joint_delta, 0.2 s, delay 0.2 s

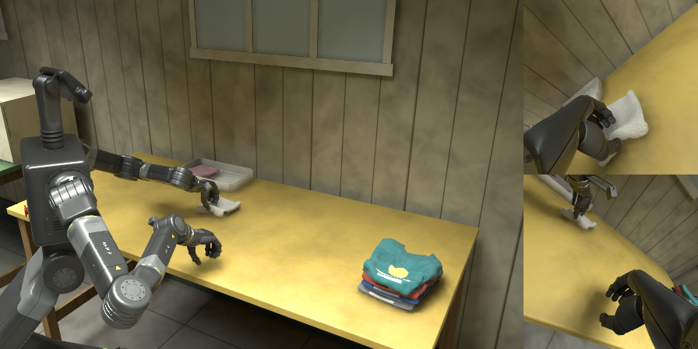R joints 19 63 -36 137 32 -58 38, 381 -193 47, 15 8 -98, 89 42 17, 30, tips 15 24 125, 21 69 126, 4 69 125, -12 70 121, -27 72 109. L joints 58 28 -70 103 8 -103 90, 540 157 45, 20 13 -97, -81 -53 -24, 27, tips 15 -25 124, 21 -68 125, 4 -68 125, -13 -68 121, -28 -70 109. Torso joints 265. Base. Camera -31 -1491 905, 40 83 -39, 90 -44 -2

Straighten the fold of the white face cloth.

R500500500500500500500499t500501499i500500500m500500500r500500500l500499500 L524509536512542481466503t500501500i500498500m500499500r500498500l500499500 B500500500
